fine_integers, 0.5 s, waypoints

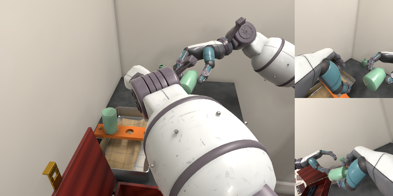R 681 -200 226, 10 90 -43, 99 -11 0, 39, tips 22 24 153, 31 85 155, 6 83 154. L 767 -80 228, -12 -61 -78, -89 42 -20, 61, tips 21 -17 153, 30 -99 155, 5 -99 155. Base. Camera 590 493 622, 27 -78 -57, -95 -30 -3
68105,-20027,22645,-16287,-14512,-10275,3898,2189,2435,15313,3073,8480,15473,578,8266,15398,76660,-8038,22766,13225,-22532,6893,6148,2133,-1695,15319,3020,-9873,15486,525,-9893,15469,0,0,0

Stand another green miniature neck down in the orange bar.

68100,-20025,22669,-16258,-14500,-10274,2442,2515,5040,14708,2943,6764,14978,616,7499,15124,69372,-9232,24353,14080,-15776,9122,6160,2131,-1621,15319,3018,-9931,15486,528,-9899,15464,-8,-3,2
